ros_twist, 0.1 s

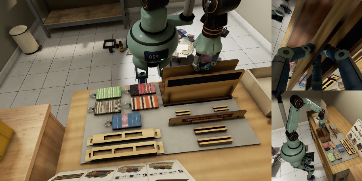R 386 119 159, 0 -1 -100, 100 0 0, 0, tips 0 -12 146, 4 4 146, -5 4 146. Base. Camera 845 -143 612, -65 -1 -76, 9 99 -8

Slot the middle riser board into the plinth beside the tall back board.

twist: {linear: {x: 0.000, y: 0.002, z: -0.043}, angular: {x: 0.00, y: 0.00, z: 0.00}}
gripper: {position: 0.031}
thumb: {thumb_x: 0.000, thumb_y: 0.000, thumb_z: 0.000}
index: {index_x: 0.000, index_y: 0.000, index_z: 0.000}
middle: {middle_x: 0.000, middle_y: 0.000, middle_z: 0.000}
cmd_vel: {linear: {x: 0.000, y: 0.000}, angular: {z: 0.00}}
